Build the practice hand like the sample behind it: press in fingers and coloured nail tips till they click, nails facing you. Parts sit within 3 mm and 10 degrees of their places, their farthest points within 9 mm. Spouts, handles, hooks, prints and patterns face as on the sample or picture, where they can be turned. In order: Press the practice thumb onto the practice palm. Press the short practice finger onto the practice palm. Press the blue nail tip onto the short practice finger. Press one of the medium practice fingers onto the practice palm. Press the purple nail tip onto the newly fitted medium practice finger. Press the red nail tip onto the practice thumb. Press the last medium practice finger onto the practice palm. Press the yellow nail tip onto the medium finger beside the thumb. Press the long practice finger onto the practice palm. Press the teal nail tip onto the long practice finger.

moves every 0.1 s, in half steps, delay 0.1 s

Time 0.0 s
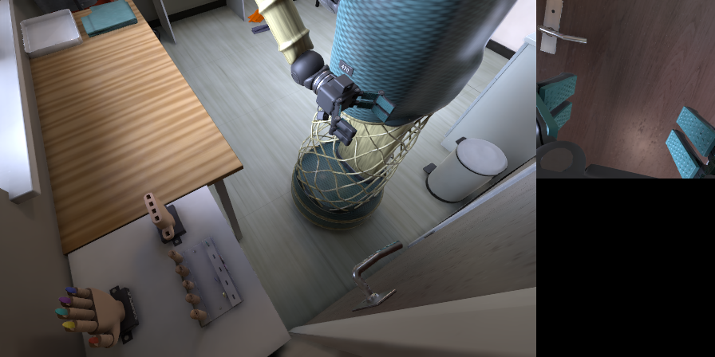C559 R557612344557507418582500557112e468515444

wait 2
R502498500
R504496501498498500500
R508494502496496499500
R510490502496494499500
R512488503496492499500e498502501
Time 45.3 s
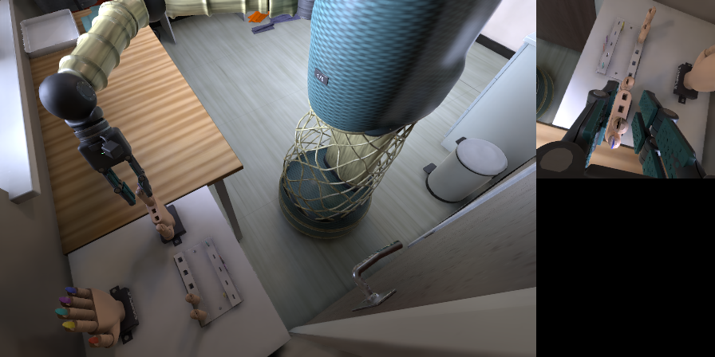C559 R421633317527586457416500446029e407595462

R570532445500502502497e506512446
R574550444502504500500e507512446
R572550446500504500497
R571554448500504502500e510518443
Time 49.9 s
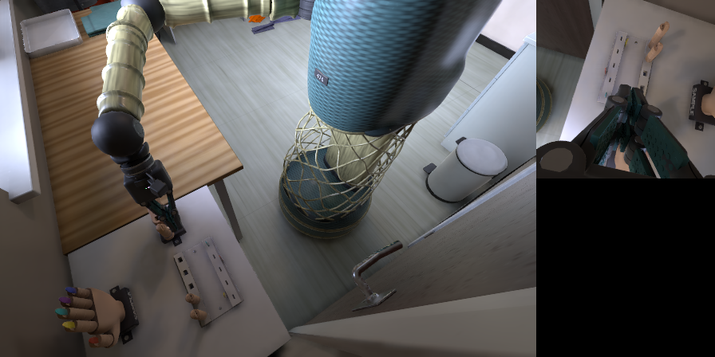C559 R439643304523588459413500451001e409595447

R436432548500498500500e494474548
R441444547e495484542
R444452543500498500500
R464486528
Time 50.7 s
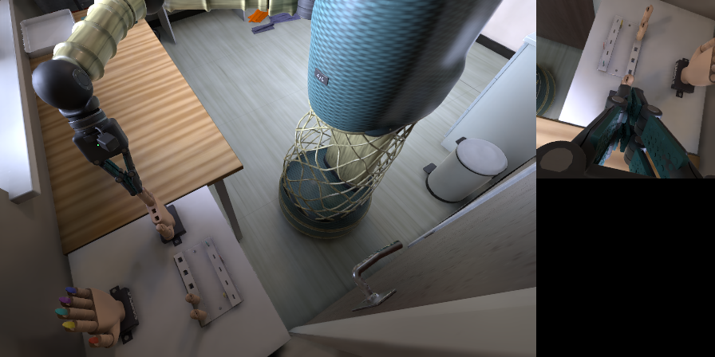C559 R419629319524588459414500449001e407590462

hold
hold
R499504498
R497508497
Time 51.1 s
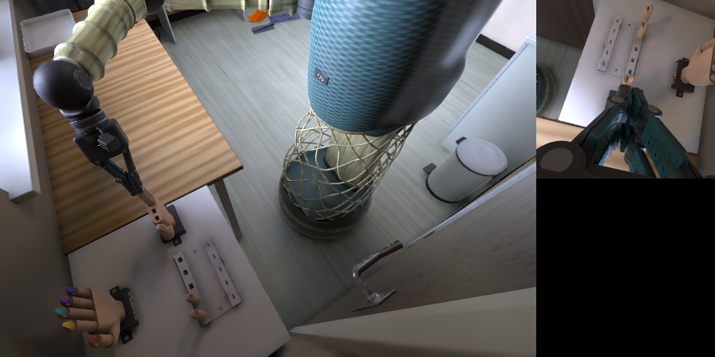C559 R419629319524588459414500449001e407590462

R497512497
R500514498
R502514499e500512502
R500518498e500514502
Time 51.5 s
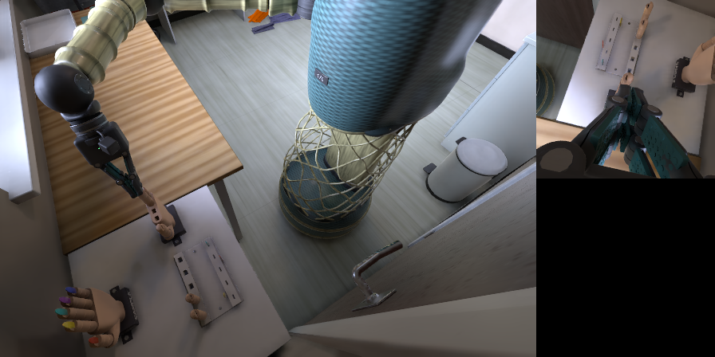C559 R419631319524588459414500449001e407590462

R500522498e500512500
R500520498e500510500
R502520499e500510502
Re499514498
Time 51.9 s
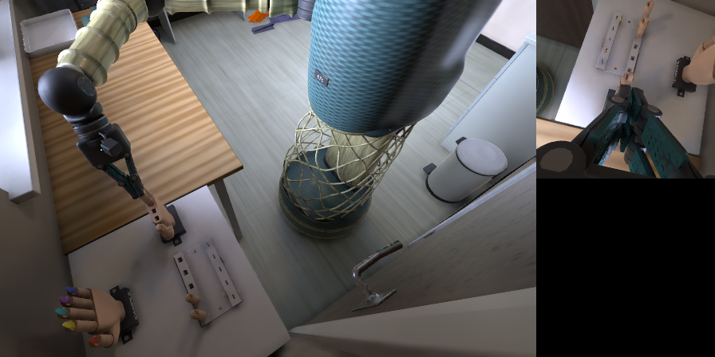C559 R419632319523588459414499449001e407592462

hold
hold
R500512498
R500504498
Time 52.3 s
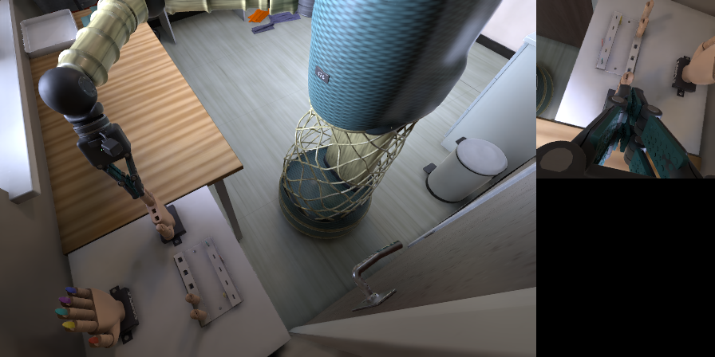C559 R419632319523588459414499449001e407592462

R500502498
R500500498
hold
hold
R502500499500500500510
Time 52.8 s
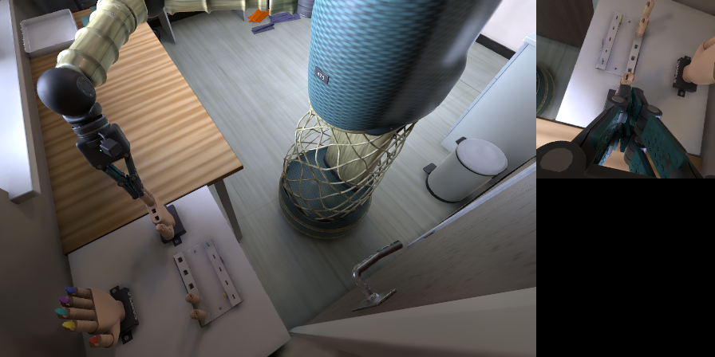C559 R419632319524588459414500449001e407592462

R502500499500500500507
hold
R500498500
hold
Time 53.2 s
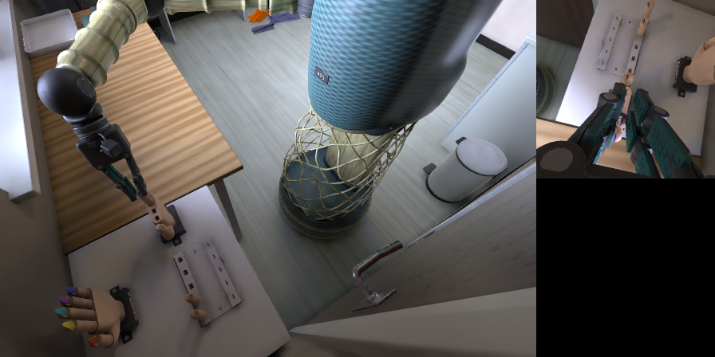C559 R419632319524588460414500449013e407592462

hold
hold
R500484500
R505472497
R525482484500496500500e502494484
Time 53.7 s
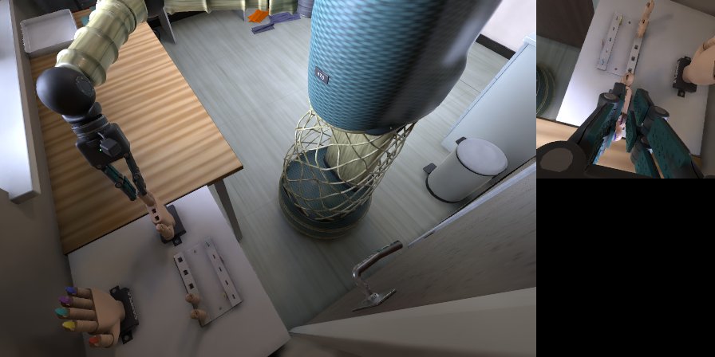C559 R419631319524588459414500449013e407591462

R547504469500494500500e503504464
R563528456502492500500e505514450
R570542452501490502500e506520444
R572552450500490500500
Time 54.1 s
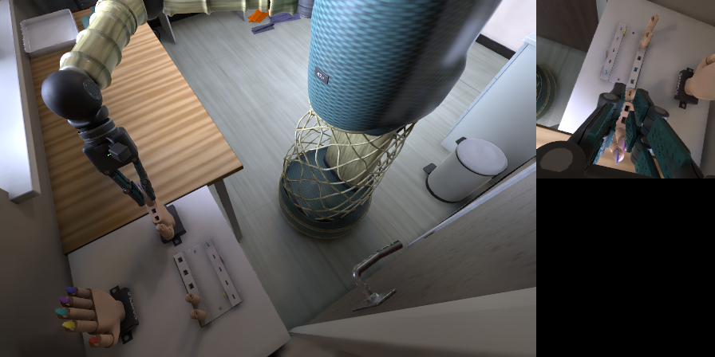C559 R428631313525589461416500445013e408591455

R570554452500492500500
R570558454500492500500e512526445
R570560454500492500500
R565564457500492500500e514532446
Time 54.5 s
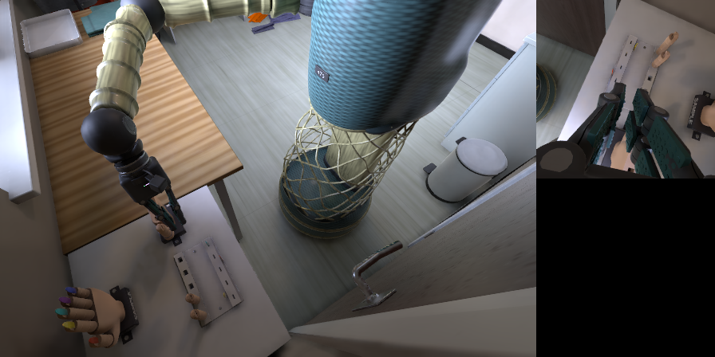C559 R443643302528589463420500440013e410596442

R562564458500492502500e518536447
R562568460500492502500e518538447
R555568460498492500500e519534451
R542572472500494500500e516538463
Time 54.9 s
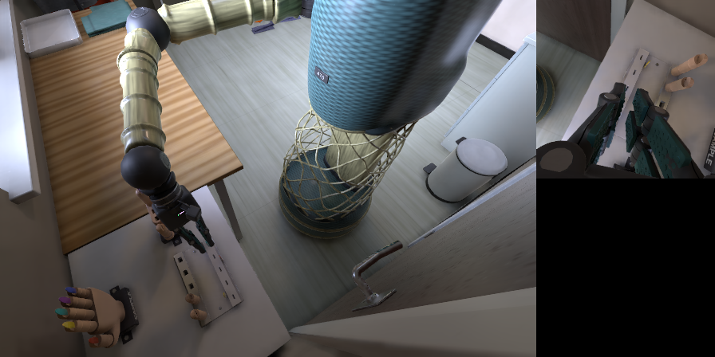C559 R457657293529589465424499435013e414603430

R527562482e512532478
R514554493e507530489
R505536497e505524497
R500520500e502514500
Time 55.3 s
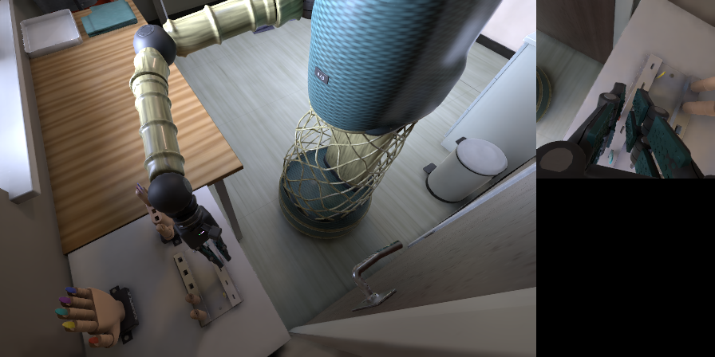C559 R464672288530589466426500433013e416611424

R500504500
R502500500500498500500
hold
R500500500
